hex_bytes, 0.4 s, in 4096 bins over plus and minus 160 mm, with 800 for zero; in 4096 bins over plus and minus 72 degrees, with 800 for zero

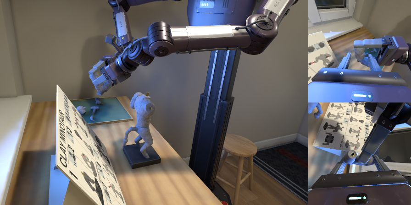R -196 221 740, -39 36 -85, -22 -93 -30, 83. L -173 202 726, -68 57 46, 41 -22 88, 52. Base. Camera 474, 3 36 93, 100 -8 0

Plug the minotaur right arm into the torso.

80080080080080080055D7F48098A88028017EB866800800800
